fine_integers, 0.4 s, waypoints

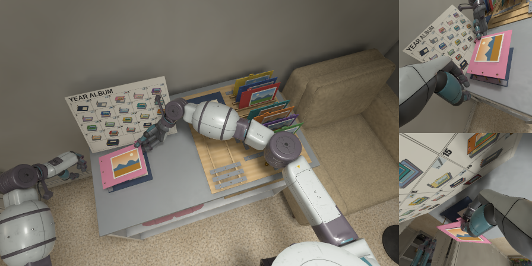R 790 413 98, -38 92 -12, 1 -12 -99, 0, tips 22 47 152, 30 65 154, 6 65 154. L 722 672 111, 0 0 -100, -77 64 0, 13, tips 21 -42 153, 30 -75 154, 6 -75 154. Base. Camera 320 239 1080, 43 -9 -90, -22 -98 0
79028,41300,9847,-16740,-2977,3209,0,2184,4730,15213,2953,6499,15378,594,6512,15409,72150,67231,11121,-13364,28422,6,1282,2095,-4167,15289,3011,-7479,15449,593,-7498,15421,0,0,0

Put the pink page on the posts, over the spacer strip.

79028,41300,9550,-16702,-3007,3246,0,2381,6798,14385,2902,5216,14837,649,5725,15027,72140,67185,11085,-13285,28422,36,1269,2086,-4143,15292,3009,-7486,15447,595,-7505,15418,7,-40,-4
